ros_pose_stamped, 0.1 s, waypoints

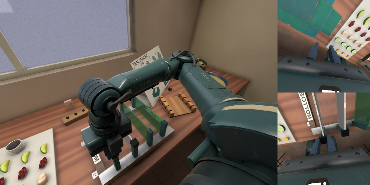R 284 -96 145, 0 0 -100, 0 -100 0, 23. L 342 417 217, 0 0 -100, 30 -95 0, 35. Base. Camera 99 -52 491, 65 -48 -59, -60 -80 0
right_pose: {position: {x: 0.2842, y: -0.0959, z: 0.1447}, orientation: {x: -1.000, y: 0.001, z: -0.001, w: 0.001}}
right_gripper: {position: 0.0226}
left_pose: {position: {x: 0.3420, y: 0.4174, z: 0.2173}, orientation: {x: -0.988, y: -0.151, z: 0.000, w: 0.002}}
left_gripper: {position: 0.0346}
base: {forward: 0.0000, left: 0.0000, turn_left: 0.000}

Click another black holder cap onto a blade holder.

right_pose: {position: {x: 0.2841, y: -0.0963, z: 0.1345}, orientation: {x: -1.000, y: -0.002, z: 0.001, w: -0.001}}
right_gripper: {position: 0.0000}
left_pose: {position: {x: 0.3422, y: 0.4172, z: 0.2174}, orientation: {x: -0.989, y: -0.146, z: -0.002, w: 0.001}}
base: {forward: 0.0002, left: 0.0001, turn_left: -0.001}
